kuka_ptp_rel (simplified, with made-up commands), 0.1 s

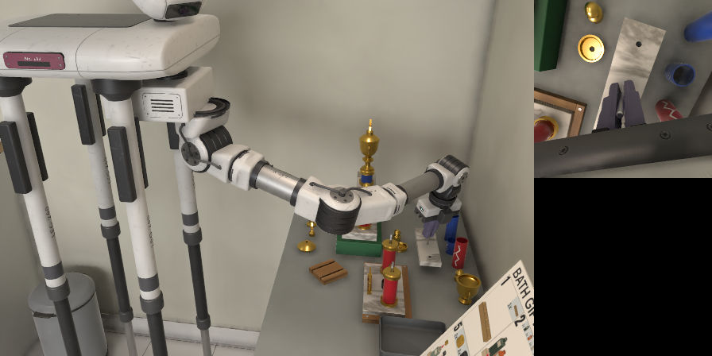R joints 24 75 -83 72 -92 88 -74, 815 179 85, -13 22 -97, 86 51 0, 6. Torso joints 667. Base. Camera 625 -1096 856, -19 88 -44, 98 20 -3

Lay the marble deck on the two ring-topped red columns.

PTP_REL {A1 2.74, A2 0.66, A3 0.37, A4 3.13, A5 0.76, A6 1.20, A7 0.57}
GRIP(0.1)
